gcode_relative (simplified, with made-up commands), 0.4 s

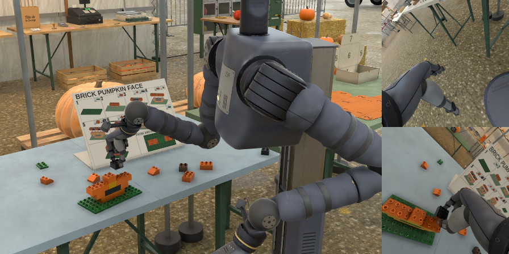R 406 -301 907, 0 -1 -100, 53 -85 1, 15, tips 15 24 124, 15 64 125, 7 44 64, -10 41 57, -22 41 52. L 186 250 795, -6 -2 -100, -100 -6 6, 96, tips 15 12 123, 21 -106 124, 4 -106 125, -13 -107 122, -28 -104 102. Base. Camera 416 1112 1523, -17 -93 -34, -98 18 0

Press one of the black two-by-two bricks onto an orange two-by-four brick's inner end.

T1 G91 G1 X-0.8 Y28.4 Z4.3 A0.3 B0.1 C2.5 S0.0
T1 M100 (middle) 0.1 0.5 -1.0
T1 M100 (ring) 0.4 1.8 -0.7
